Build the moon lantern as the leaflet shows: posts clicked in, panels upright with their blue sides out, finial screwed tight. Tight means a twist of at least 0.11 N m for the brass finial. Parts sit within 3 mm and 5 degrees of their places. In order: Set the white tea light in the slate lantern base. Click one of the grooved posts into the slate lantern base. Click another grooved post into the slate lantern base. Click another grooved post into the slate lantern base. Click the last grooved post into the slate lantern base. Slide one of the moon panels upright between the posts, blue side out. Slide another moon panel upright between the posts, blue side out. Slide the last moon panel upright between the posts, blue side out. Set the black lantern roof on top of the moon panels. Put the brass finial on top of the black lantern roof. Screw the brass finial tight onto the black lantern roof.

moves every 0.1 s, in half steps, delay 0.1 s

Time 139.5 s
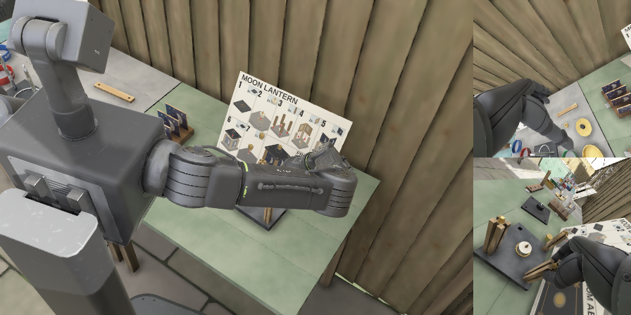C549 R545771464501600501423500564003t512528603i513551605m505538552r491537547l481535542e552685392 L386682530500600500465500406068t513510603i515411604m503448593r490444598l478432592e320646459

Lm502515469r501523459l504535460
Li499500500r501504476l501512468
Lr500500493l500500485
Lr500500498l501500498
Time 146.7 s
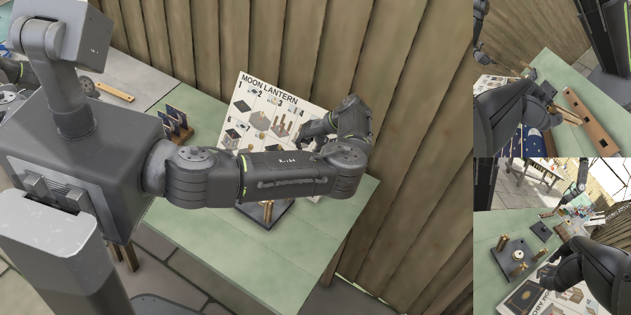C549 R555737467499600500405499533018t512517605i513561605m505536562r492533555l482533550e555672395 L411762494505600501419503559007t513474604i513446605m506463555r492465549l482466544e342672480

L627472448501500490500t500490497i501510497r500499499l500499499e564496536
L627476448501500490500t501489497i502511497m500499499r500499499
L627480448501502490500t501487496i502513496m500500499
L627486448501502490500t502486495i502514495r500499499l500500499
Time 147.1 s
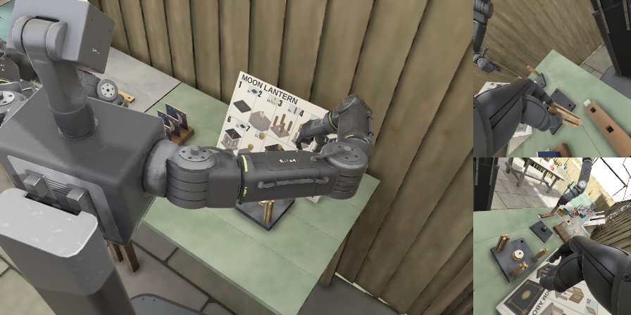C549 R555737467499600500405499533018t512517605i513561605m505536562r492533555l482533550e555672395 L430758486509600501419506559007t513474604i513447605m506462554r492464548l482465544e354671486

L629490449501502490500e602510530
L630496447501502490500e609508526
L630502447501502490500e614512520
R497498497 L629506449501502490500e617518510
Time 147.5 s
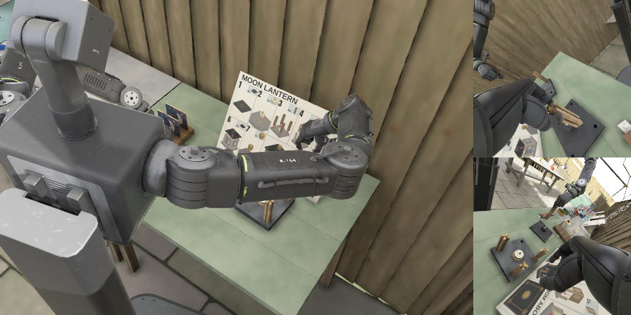C549 R555737467499600500405499533018t512517605i513561605m505536562r492533555l482533550e555672395 L452757478513599501421510560006t513474604i513447605m506462553r492464547l481465543e372672491

L629512449501502490500e618526500
L627516450501504490500e621532490
L627520450501504490500e616540480
L627520450503504491500
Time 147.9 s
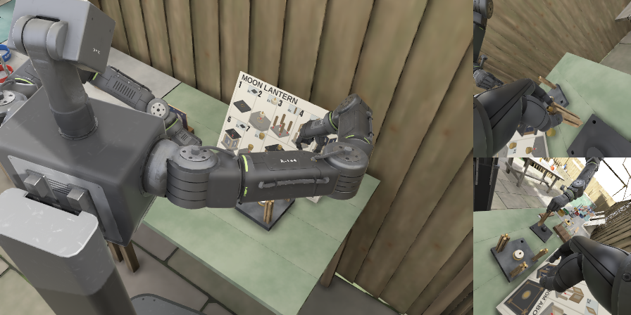C549 R555737467499600500405499533018t512517605i513561605m505536562r492533555l482533550e555672395 L475759469518598501422514562006t513474604i513447605m506462553r492464547l481465543e392677490

L622520453503502491500
L610520455503502491500
L584526465
L555530476502500494500
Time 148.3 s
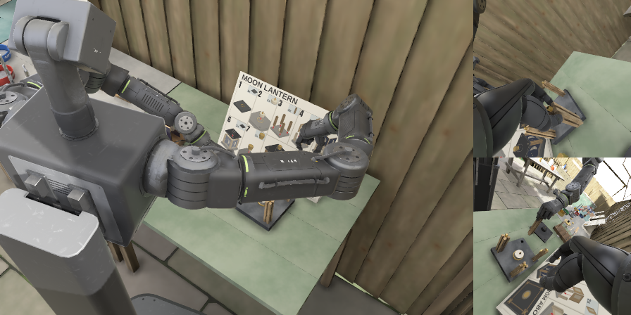C549 R555737467499600500405499533018t512517605i513561605m505536562r492533555l482533550e555672395 L496763461523597502424517563006t513474604i513447605m506462553r492464547l481465543e409684483

L525524487
hold
R496498499 Lt501489497i502511496
L498500499t500493498i501507498
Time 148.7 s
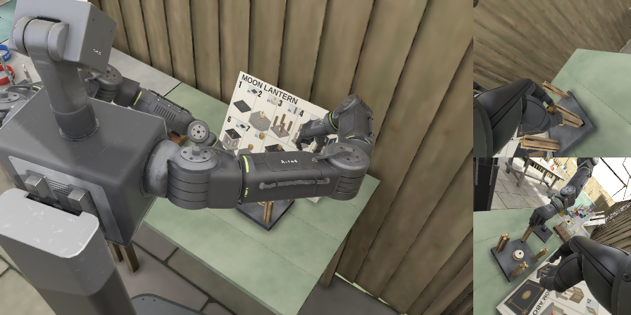C549 R555737467499600500405499533018t512517605i513561605m505536562r492533555l482533550e555672395 L501767459524597502425517563006t513474604i513447605m506462553r492464547l481465543e411688480

Lt500495499i501505499
Lm500500501r500501501l501500501
hold
Li501506498
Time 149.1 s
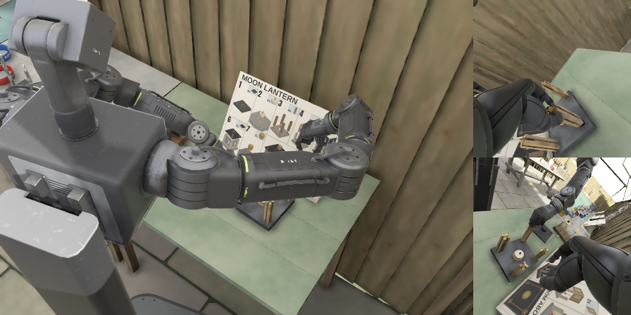C549 R555737467499600500405499533018t512517605i513561605m505536562r492533555l482533550e555672395 L501767459524597502425517563007t513474604i513447605m506462553r492464548l482465543e411688480

hold
hold
hold
hold
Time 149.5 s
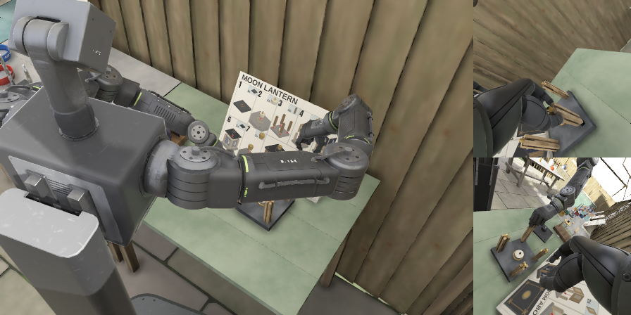C549 R555737467499600500405499533018t512517605i513561605m505536562r492533555l482533550e555672395 L501767459524597502425517563007t513475604i513447605m506462554r492465548l482465544e411688480

L496498499
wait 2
L494502498503500499500
L492504497503498499500
L492506497503498499500
L492506497
L492504497
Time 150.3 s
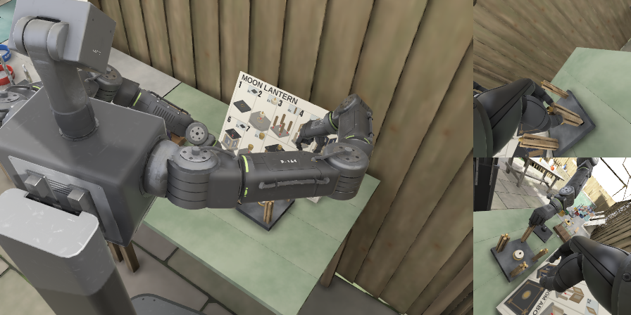C549 R555737467499600500405499533018t512517605i513561605m505536562r492533555l482533550e555672395 L500768459525597504424517563007t513475604i513447605m506462554r492465548l482465544e411689480

L491502497
L491502497501500503500
L494502498501500504500
L508500501499500515500
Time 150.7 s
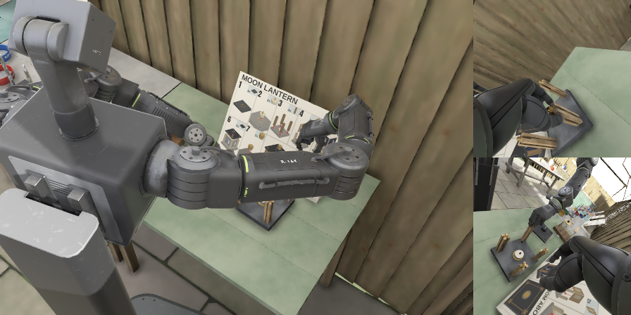C549 R555737467499600500405499533018t512517605i513561605m505536562r492533555l482533550e555672395 L499769459524597504424516563007t513475604i513447605m506462554r492465548l482465544e411688481

L523498501498500525500
L535498503497500533500
L537500502497500533500t501492498e572502457
L529504501498498525500t501491497i501508498e552514459
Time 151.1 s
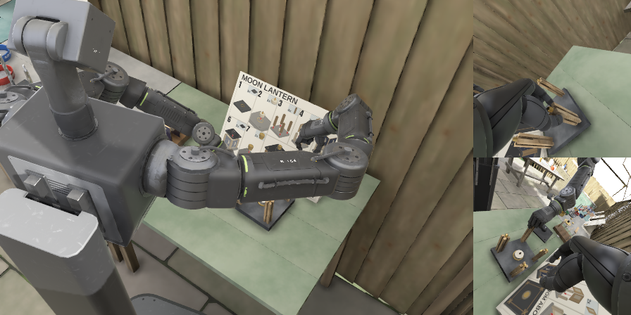C549 R555737467499600500405499533018t512517605i513561605m505536562r492533555l482533550e555672395 L503769460510599503423506563007t513475604i513447605m506462554r492465548l482465544e421686476

L517506499499498515500t501489497i501509498r500500499e532520467
L506504500500500506500t501489497i501511497m500500499l500500499
Lt501488496i502513496r500499499
Lt500492498i501508498
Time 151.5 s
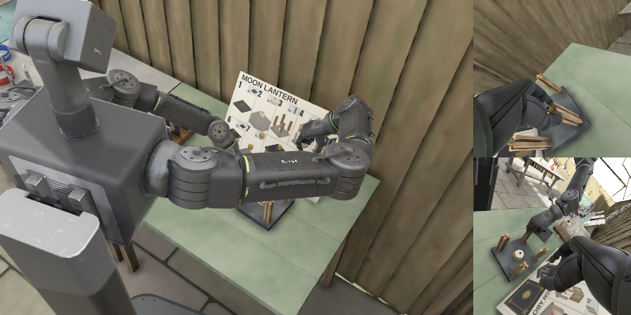C549 R555737467499600500405499533018t512517605i513561605m505536562r492533555l482533550e555672395 L506770460501600501422500563006t513474604i513447605m506462553r492465548l482465543e425689472

Lt500495499i501506499
Lm500500501r499500501l500500501
Li501506498
Lr500501501
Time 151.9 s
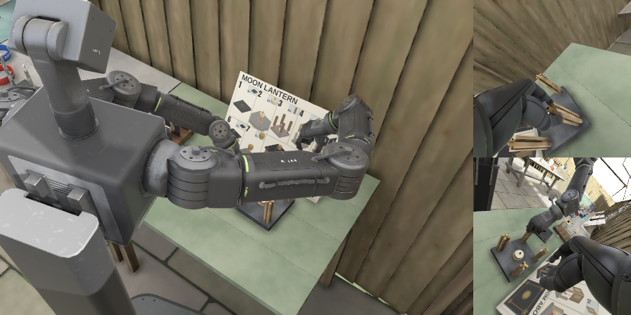C549 R555737467499600500405499533018t512517605i513561605m505536562r492533555l482533550e555672395 L506770460501600502422500563007t513475604i513447605m506462554r491464548l482465543e425689472

hold
hold
L497498497502498501500t501492498i501507498m499500501
L497500497501496503500t502486496i502512496
Lt502484494i503515495m500500499e501510496
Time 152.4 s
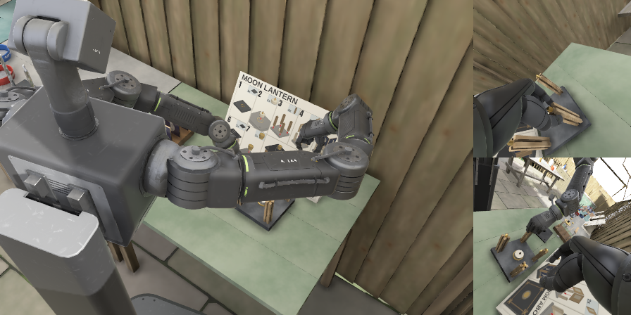C549 R555737467499600500405499533018t512517605i513561605m505536562r492533555l482533550e555672395 L506770460501600502422499562007t513474604i513447605m505462555r492465548l482465544e425688472

L498502499t502484495r500499499
L498506499i502516495l500500499
L496508499t502483494i502518493e499520489
L496512499t502479492i503521492e498524487
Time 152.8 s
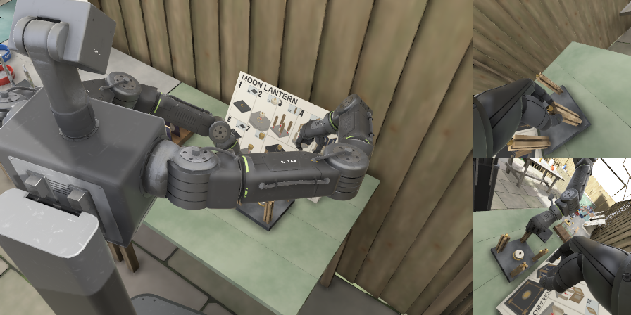C549 R555737467499600500405499533018t512517605i513561605m505536562r492533555l482533550e555672395 L507770460500600502421499561006t513473604i513447605m506462553r492464548l482465543e425690472

L496516501t503476490i504524490e499526485
L496520501t503473488i502527487e499524483
L494520498t501470485i500530484e501522485
Lt505468483i505532482e500518487
